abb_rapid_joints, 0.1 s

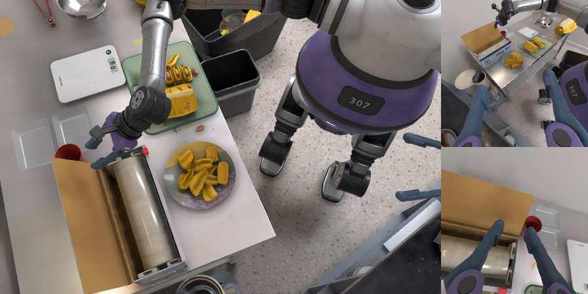R joints 93 67 -91 91 -136 75 74, 611 -555 1033, 54 -54 -65, -70 -71 0, 40. L joints 77 39 -38 108 -70 79 -3, 436 81 1215, 6 -84 -54, -97 -18 16, 100. Torso joints 214. Camera 812 -150 1902, -36 -15 -92, -40 92 1
T_ROB_R: MoveAbsJ [93.1,66.9,-91.1,90.9,-135.9,75.3,74.4], vmax, fine, tool0;
T_ROB_R: g_MoveTo 39.8;
T_ROB_L: MoveAbsJ [76.6,38.7,-38.3,108.3,-70.0,79.2,-3.3], vmax, fine, tool0;
T_ROB_L: g_MoveTo 100.0;
Set_torso [213.8];

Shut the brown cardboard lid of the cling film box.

T_ROB_R: MoveAbsJ [94.1,61.1,-89.4,75.8,-131.6,71.2,65.2], vmax, fine, tool0;
